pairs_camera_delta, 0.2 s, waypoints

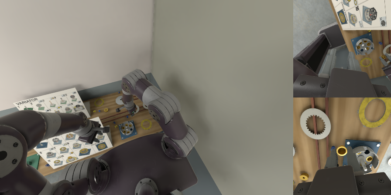R -127 135 874, 0 57 82, 59 67 -46, 24. L -269 220 576, 0 58 82, 21 -80 57, 29. Base. Camera 1757, 0 -57 -82

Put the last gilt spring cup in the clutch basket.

R: position x=-1 y=+16 z=-15 rotation rx=+0.0 ry=+5.2 rz=+7.4 grip=-12 | L: position x=+0 y=+0 z=+0 | base forward=+0 left=+0 turn_left=+0.0
